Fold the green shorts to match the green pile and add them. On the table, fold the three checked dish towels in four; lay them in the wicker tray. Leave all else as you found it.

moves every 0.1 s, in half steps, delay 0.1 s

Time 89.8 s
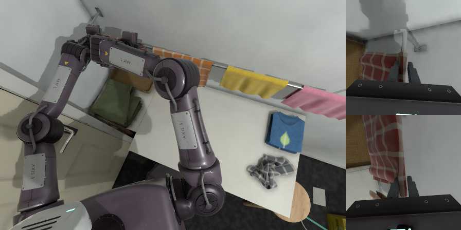C571 R450646391518565573525425561019e497583299 L398645413485546588520415548021e389610278

R503496500502500501497 L502498494500500500497
hold
R503494500500500500497 L502496494500500500497
hold
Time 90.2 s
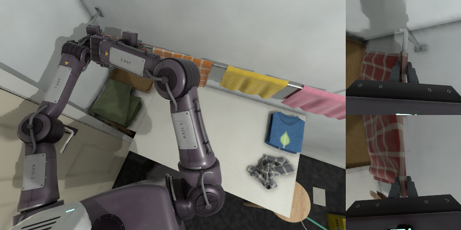C571 R450647391517566573525425561015e497583299 L398646413485546587520415549015e390610278

R501492498503500500497 L501494493502500501497
R501490496503500500497 L499492489
R501488493502500501497 L498490487501500498497
R499486492 L498488485501500498497
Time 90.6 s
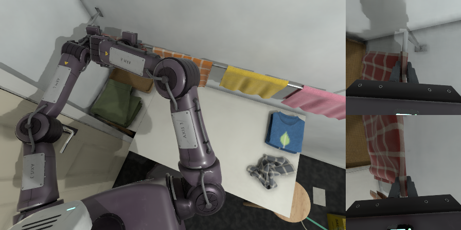C571 R450647391518566573525425561015e497583299 L398645413485546587521415549014e388610278

R499484489 L497486482502500501497
R498482487 L497486482
R499484489501502498497 L498488485
R501484490 L499490486
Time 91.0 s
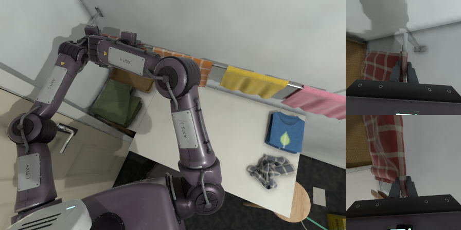C571 R449645390517566573525425561015e498582299 L397644411485546587520415549014e384608277

R499486492 L499488486
R499486492 L498486485
R499482489 L499488486
R499482489503500500497 L498488487503500500497
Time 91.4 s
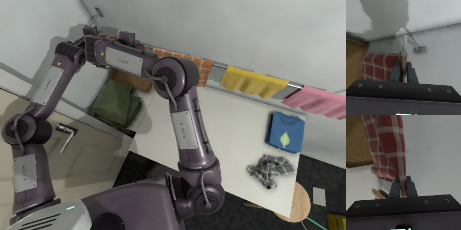C571 R448644388518566573525425562015e497581298 L396643409485547587520415549014e382607276

R501484490 L498488487503500500497
R502486491503500500497 L499488486502500501497
R504490495502500501497 L502492491502500501497
L503502497500500500497
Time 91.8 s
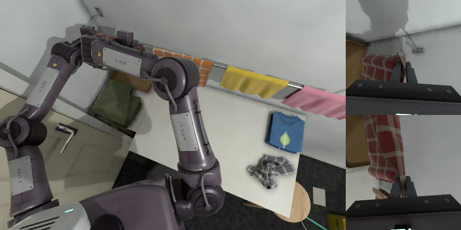C571 R447641386518565574526425561012e497579297 L395640407485545588521415548011e379605274

R503502500500500500497
L500504497500500500497
hold
R501500498
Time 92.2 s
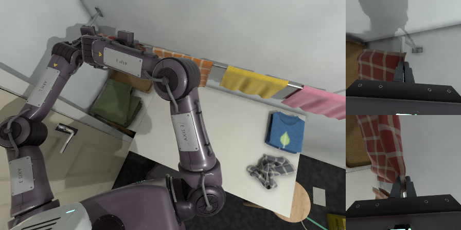C571 R448641386518566573526425561011e497580297 L395640407485545588520414548003e379606275

hold
hold
hold
hold
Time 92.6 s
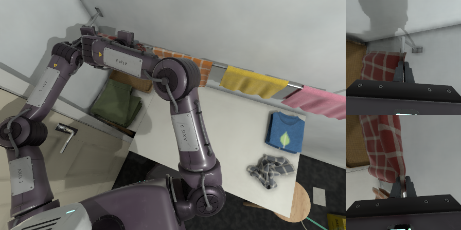C571 R448641386518566573526425561011e497580297 L396640407485545588520414547003e379606275

hold
hold
hold
hold
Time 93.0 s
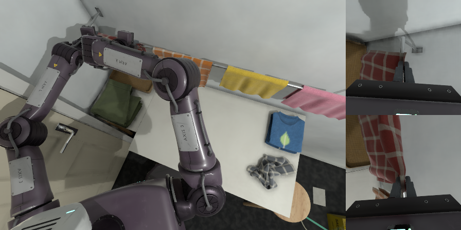C571 R448641386518566573526425561011e497580297 L396640407485545588520414547003e379606275

hold
hold
hold
hold
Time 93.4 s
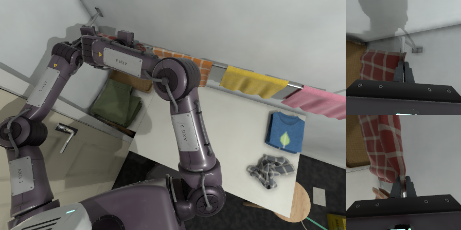C571 R448641386518566573526425561011e497580297 L395640407485545588520414547003e379606275

hold
hold
hold
hold
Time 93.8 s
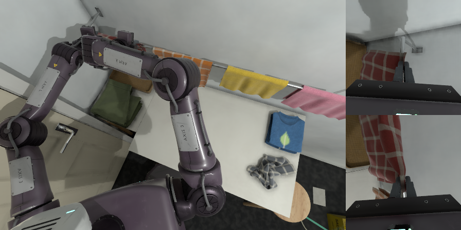C571 R448641386518566573526425561011e497580297 L395640407485545588520414547003e379606275

hold
hold
hold
hold
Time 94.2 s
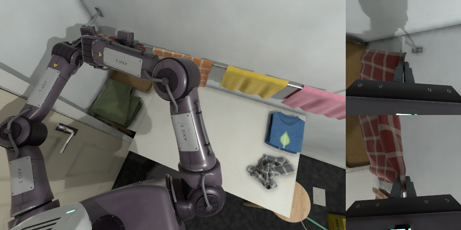C571 R448641386518566573526425561011e497580297 L395640407485545588520414547003e379606275

hold
hold
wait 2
R500498497500500500494 L500504494
R500496494500500500494
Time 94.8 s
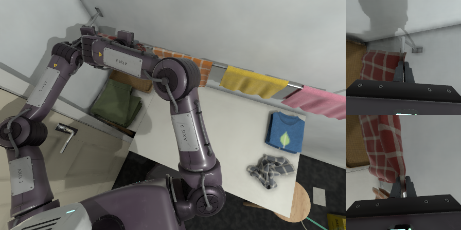C571 R448641386518566573526425561011e497580297 L395640407485545588520414547003e379606275

R499494492500500500495 L498502493
R499494492 L498502490
hold
R500496494500500500495 L500500494497500500490
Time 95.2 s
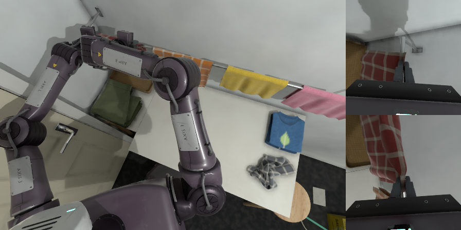C571 R448640386518566573526425561010e497579297 L395640407485545588520414547003e378606274

R500496494500500500495
R500498497500500500495 L500502494
L500502494500500500500
hold
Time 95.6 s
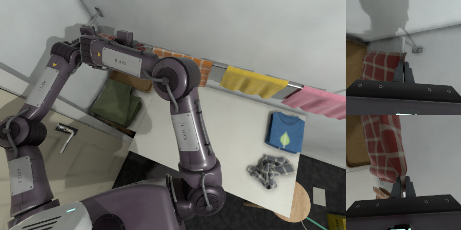C571 R447640385518566573526425561009e497579297 L395640407485546588520415548003e378605274

hold
hold
hold
hold
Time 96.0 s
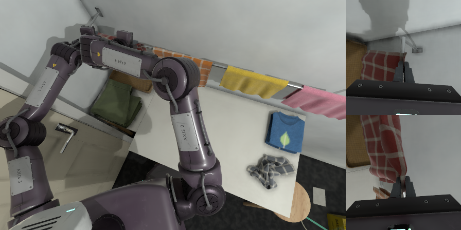C571 R447640386518566573526425561009e497579297 L395640407485545588520414548003e378605274

hold
hold
R495492485 L495494482496502502500
R490484472499500502500 L488486468493502502500
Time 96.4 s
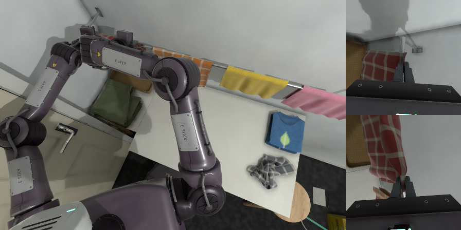C571 R447640386518566573526425561009e497579297 L395640407485545588520414548003e378605274

R486478458496500502500 L482480457492504501500
R485476453496500502500 L483476453492504501500
R484478451496500502500 L485478450492504501500
R488482453494500500500e488482484 L487484451490504499500
